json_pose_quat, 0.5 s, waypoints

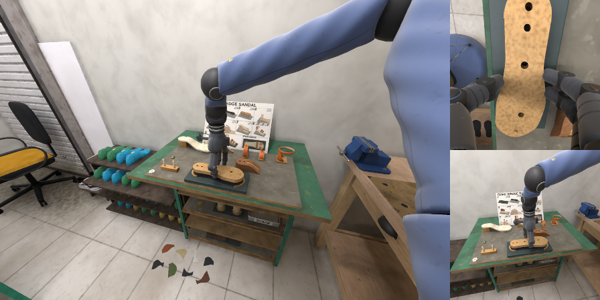R 677 -75 74, 0 -1 -100, 91 -42 1, 58, tips 0 -43 176, 15 35 178, -15 41 178. Base. Head -9 30. Camera 145 -19 474, 85 -14 -50, -16 -99 0
{"arm": {"position": [0.677, -0.075, 0.074], "rotation": [0.004, 0.843, 0.537, 0.000], "gripper": 0.058, "thumb": [0.000, -0.043, 0.176], "index": [0.015, 0.035, 0.178], "middle": [-0.015, 0.041, 0.178]}, "base": [0.000, 0.000, 0.000], "head": [-0.164, 0.519]}

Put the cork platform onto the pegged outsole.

{"arm": {"position": [0.677, -0.075, 0.069], "gripper": 0.043, "thumb": [0.000, -0.012, 0.167], "index": [0.015, 0.010, 0.171], "middle": [-0.015, 0.017, 0.172]}, "head": [-0.162, 0.521]}
